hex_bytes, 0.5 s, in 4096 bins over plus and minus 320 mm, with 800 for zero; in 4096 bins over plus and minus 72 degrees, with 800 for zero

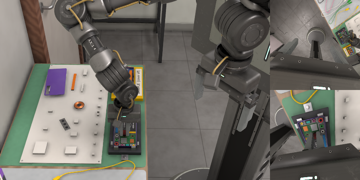R -26 917 797, 0 100 0, -100 0 0, 11. L 189 512 513, 0 100 0, -63 0 77, 110. Base. Camera 957, 1 67 74, 100 -1 0

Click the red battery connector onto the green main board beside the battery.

8018018217FE8067FADB0800800800800800800000800800800
